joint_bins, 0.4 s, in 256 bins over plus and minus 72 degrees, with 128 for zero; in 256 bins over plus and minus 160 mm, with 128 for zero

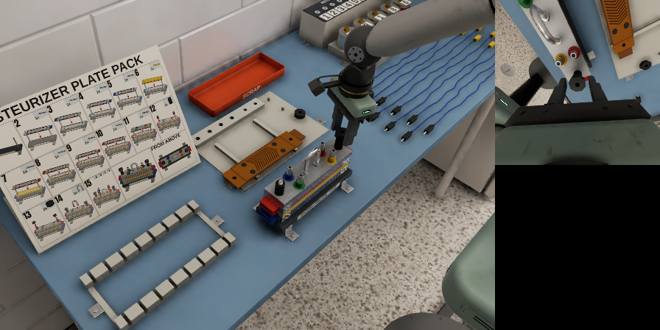R joints -27 19 -14 113 6 48 -58, 475 118 1012, 0 0 -100, 93 -37 0, 43. Torso joints 549. Base. Camera 95 825 1724, 47 -50 -73, -70 -71 4

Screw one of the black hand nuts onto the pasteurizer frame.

141 127 144 128 121 128 59 99 128 128 128 128
